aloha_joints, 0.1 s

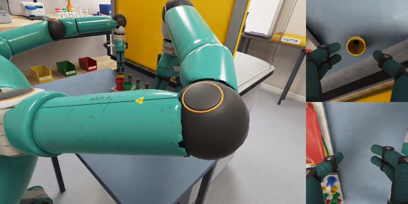R joints 120 96 -62 115 114 -105 -127, 424 -308 190, -1 0 -100, -100 2 1, 49, tips 0 -34 145, 12 33 147, -12 33 147. L joints 119 51 -73 51 -87 97 83, 675 228 84, -1 -1 -100, 56 83 -1, 57, tips 0 38 145, 12 -37 146, -12 -36 146. Torso joints 345. Base. Camera 36 -594 470, 65 57 -50, 69 -72 7
[2.075, 0.884, -1.277, 0.890, -1.511, 1.687, 1.452, 0.45, 0.000, 0.038, 0.145, 0.012, -0.037, 0.146, -0.012, -0.036, 0.146, 2.093, 1.679, -1.079, 2.013, 1.995, -1.830, -2.221, 0.39, 0.000, -0.034, 0.145, 0.012, 0.033, 0.147, -0.012, 0.033, 0.147, 0.345, 0.000, 0.000, 0.000]

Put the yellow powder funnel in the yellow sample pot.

[2.069, 0.883, -1.278, 0.894, -1.512, 1.680, 1.455, 0.45, 0.000, 0.037, 0.145, 0.012, -0.036, 0.147, -0.012, -0.036, 0.147, 2.093, 1.678, -1.079, 2.013, 1.995, -1.831, -2.221, 0.40, 0.000, -0.034, 0.145, 0.012, 0.033, 0.147, -0.012, 0.034, 0.147, 0.345, 0.000, 0.000, 0.000]
